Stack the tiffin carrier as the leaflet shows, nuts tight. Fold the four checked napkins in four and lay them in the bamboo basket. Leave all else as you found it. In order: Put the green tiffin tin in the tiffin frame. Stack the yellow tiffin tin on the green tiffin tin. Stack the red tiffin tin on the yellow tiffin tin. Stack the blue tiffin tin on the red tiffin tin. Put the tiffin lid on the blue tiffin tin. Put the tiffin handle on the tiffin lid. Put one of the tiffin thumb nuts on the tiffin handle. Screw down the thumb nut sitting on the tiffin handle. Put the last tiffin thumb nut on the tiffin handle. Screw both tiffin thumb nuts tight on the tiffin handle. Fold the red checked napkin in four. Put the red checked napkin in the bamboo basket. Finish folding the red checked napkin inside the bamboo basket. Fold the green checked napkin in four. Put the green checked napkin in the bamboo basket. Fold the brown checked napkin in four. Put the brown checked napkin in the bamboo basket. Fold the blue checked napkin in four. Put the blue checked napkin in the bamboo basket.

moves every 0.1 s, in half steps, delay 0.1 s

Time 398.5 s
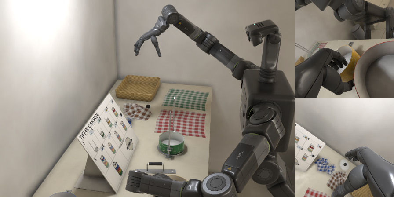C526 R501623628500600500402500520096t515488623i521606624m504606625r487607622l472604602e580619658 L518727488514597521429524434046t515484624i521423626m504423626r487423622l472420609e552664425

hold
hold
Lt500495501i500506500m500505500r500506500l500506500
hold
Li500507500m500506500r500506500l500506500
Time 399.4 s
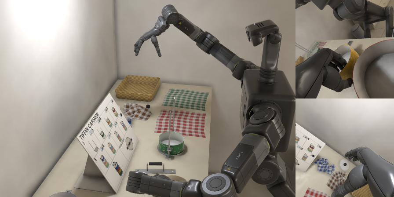C526 R501623628500600500402500520096t515488623i521606624m504606625r487607622l472604602e580619658 L518727488513597520429524434026t516475625i521436626m504434626r487434622l473431609e552664425

Lt499494500i500507500m500506500r500506500l500505500
Lt500494500i500507500m500506500r500506500l500505500
Lt500494500i500507500m500506500r500506500l500505500
Lt500494499i500507499m500506499r500506500l500505500
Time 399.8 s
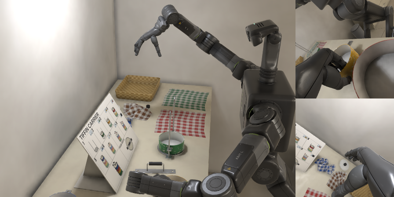C526 R501623628500600500402500520096t515488623i521606624m504606625r487607622l472604602e580619658 L518727488513597520429524434012t515469625i521443626m504441626r487441622l473437609e552664425

Lt500494500i500502499m500506500r500506500l500505500
Lt500494500m500505500r500506499l500505500
Lt500501500m500505500l500505500
Lt501492497i499507498m500501499r500505500l500501500
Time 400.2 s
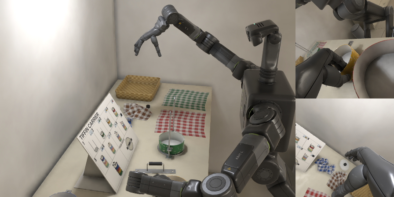C526 R501623628500600500402500520096t515488623i521606624m504606625r487607622l472604602e580619658 L518727488513597520429524434004t515465625i522445626m504447626r487448621l472442609e552664425

Lt502478491i498516494m500504497l500501500
Lt504464482i498522490m500506495l500502500
Lt505463480i498522489m500507496r502507497
Lt504464480i499524488m501507496r502508496l501503499
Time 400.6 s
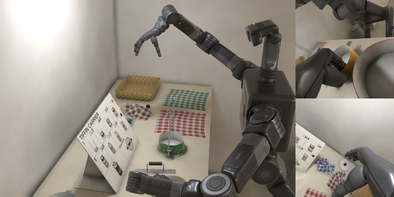C526 R501623628500600500402500520096t515488623i521606624m504606625r487607622l472604602e580619658 L518727488513597520429524434000t516461624i520447626m504450623r487450623l472443610e552664425

Lr502508496l501504499
Li498525488
Lt503465481r501506497l500501500
hold
